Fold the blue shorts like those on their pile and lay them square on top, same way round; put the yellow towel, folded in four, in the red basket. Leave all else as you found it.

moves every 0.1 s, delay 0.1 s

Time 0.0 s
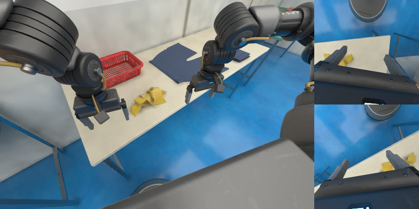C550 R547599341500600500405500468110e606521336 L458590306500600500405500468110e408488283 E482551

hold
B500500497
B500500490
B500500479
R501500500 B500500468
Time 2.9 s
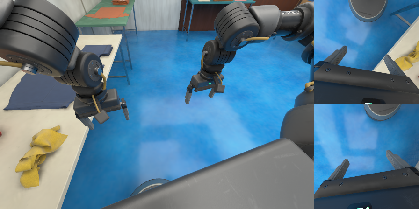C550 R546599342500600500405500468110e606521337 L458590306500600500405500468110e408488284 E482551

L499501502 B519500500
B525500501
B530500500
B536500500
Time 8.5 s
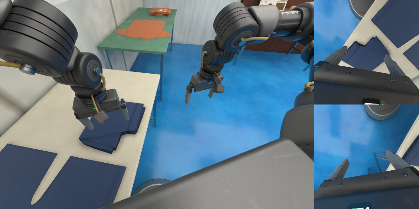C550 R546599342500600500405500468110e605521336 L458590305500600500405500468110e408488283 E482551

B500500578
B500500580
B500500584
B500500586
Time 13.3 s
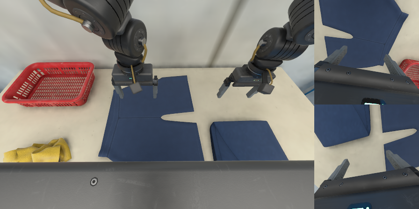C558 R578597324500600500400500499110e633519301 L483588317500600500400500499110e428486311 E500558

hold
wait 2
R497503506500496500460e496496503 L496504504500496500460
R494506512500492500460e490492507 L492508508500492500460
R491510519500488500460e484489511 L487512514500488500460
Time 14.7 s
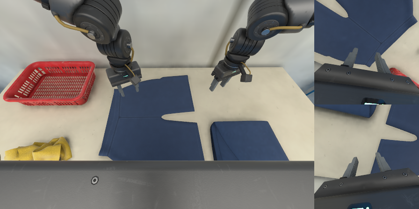C558 R568608346500600499412500453053e614518316 L469602332500600500412500453052e417500319 E500558

R488514528501483500500e478507516 L482517519500483500500
R488513528500483500500e479511516 L483517519500483500500
R488513528500483500500 L483517519501483500500
R488514527500484500500 L483517519500483500500
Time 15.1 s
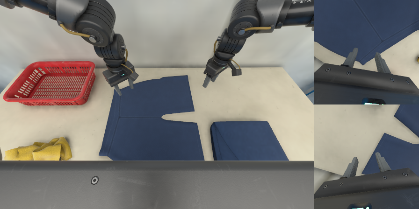C558 R563614358500600499426500433053e605522322 L462609340500600500426500433052e413506321 E500558

R488514527501483500500 L482517519500483500500e484525507
R489514527501483500500 L482517519500484500500e485527507
R488514528501483500500 L482517518501483500500
R488513528500483500500 L483517519501483500500
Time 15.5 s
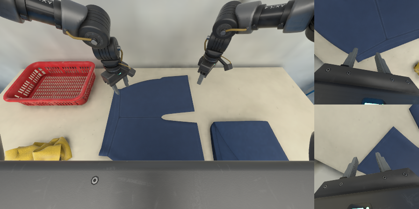C558 R558620369500600500444500417053e594526328 L454617348500600499444500417052e407516324 E500558

R489513527500483500500 L483517518500483500500
R489513528501483500500 L483517519500483500500
R488514528501483500500e469519510 L483517519500483500500e491524504
R488514528501483500500e467523509 L483516519501483500500e492525504
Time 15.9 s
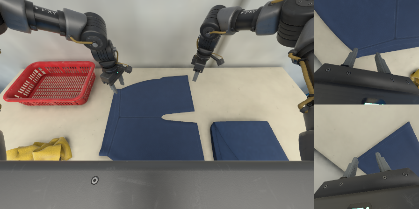C558 R554625381500600500466500406053e581532332 L447624356500600500466500406052e403524325 E500558

R488514527500484500500e463526508 L483517518501483500500
R489514527500484500500e458527507 L483516518500484500500
R490513525500485500500e454528505 L484515517500485500500
R492510522501487500500e459525501 L487513515500487500500
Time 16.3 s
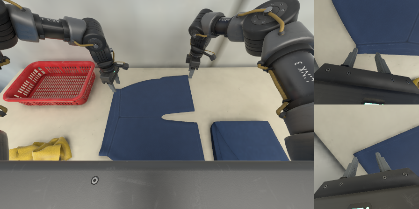C558 R549631392500600499489499401053e564543335 L440630363500600499489500401052e402531326 E500558

R493508517501489500500e466523499 L490510511501490501500
R496503510501494500500e480515498 L495505506501494501500
hold
R501499501 L500499500500500500500
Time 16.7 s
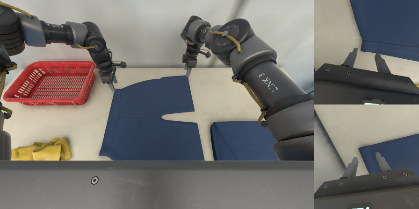C558 R546634397500600500502500400053e555549334 L437634367500600500502500400052e402534327 E500558

hold
L500500500
R500501500
R500503500 L500503499
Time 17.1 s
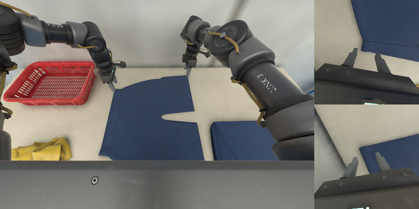C558 R546634398500600500501500400053e554550334 L437634367500600500501500400052e402534327 E500558

R500506499 L501506498
R499510499 L501511497
R499513499 L501513497
R499515500 L500515498
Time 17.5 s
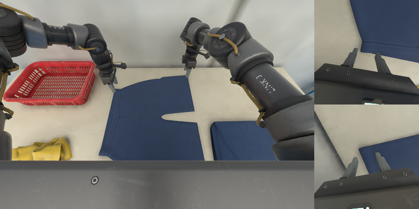C558 R546637397500600500501500400053e554552334 L437637367500600500501500400052e402536327 E500558

R500515500 L500514499
R500515499 L500514499
R501513500 L500514499
R501511500 L500512499
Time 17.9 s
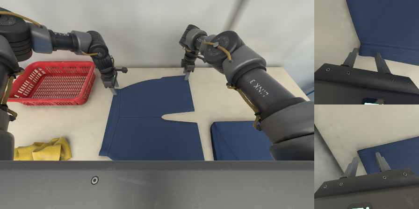C558 R546643397500600500501500400053e553558334 L437643366500600500501500400052e402540328 E500558

R500509500 L500509500
hold
R500502500 L500502500
hold
